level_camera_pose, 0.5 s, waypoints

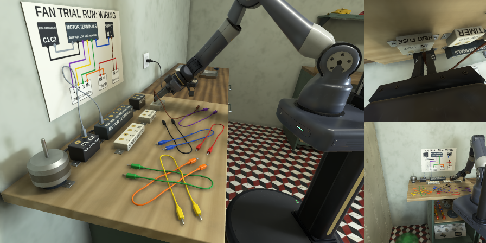R -97 331 908, -75 65 -8, 10 -1 -99, 10. Base. Camera 388, 3 44 90, 100 -6 0
R476583477425565492510499401010 B500500500

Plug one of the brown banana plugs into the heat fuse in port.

R476586477426566491511500401000
